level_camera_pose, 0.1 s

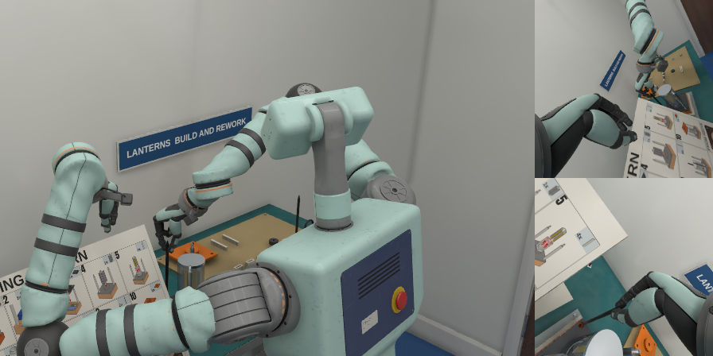R -180 780 1453, -4 100 2, -88 -5 47, 0, tips 13 30 105, 14 45 106, 6 36 58. L -264 633 1261, 1 99 17, -5 17 -98, 9, tips 13 -29 105, 18 -50 105, 4 -50 106. Base. Camera 957, 2 39 92, 100 -5 0
R455695613496600502412495547000t500500500i500500500m500500500 L434658565501599517495517402009t500500500i500500500m500500500 B500500500

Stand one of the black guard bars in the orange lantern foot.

R455695613497600502412496546001t500506498i500494498 L434658565501599517495517402008i500500499
